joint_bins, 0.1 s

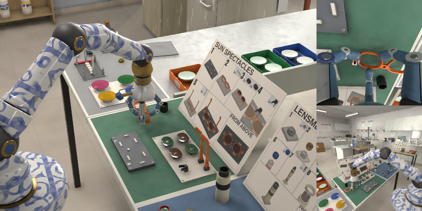R joints -30 49 -3 76 3 55 -39, 557 266 27, 0 0 -100, 41 91 0, 46, tips 0 -31 133, 27 15 133, -27 15 132. Torso joints 541. Base. Camera 96 -1145 1033, 29 79 -54, 94 -35 -1

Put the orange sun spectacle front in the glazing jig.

130 121 128 136 127 129 124 56 128 128 128 128 128 128 128 128 128 128 128 128 128
